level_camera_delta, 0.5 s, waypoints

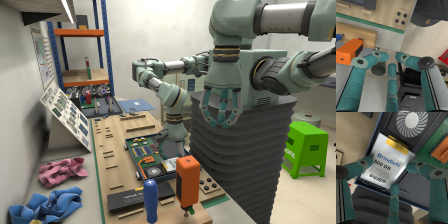R 24 413 641, 1 100 -2, -38 3 92, 63, tips 0 -47 147, 27 23 145, -27 23 145. L 133 190 467, 0 100 0, 39 0 92, 16, tips 0 16 147, 14 -8 147, -14 -8 147. Base. Camera 467, 0 33 94, 100 0 0

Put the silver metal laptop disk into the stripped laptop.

R500508500500500500485t500515497i495489498m505490498 L500500500500500500501i500500500m500500500 B500500500
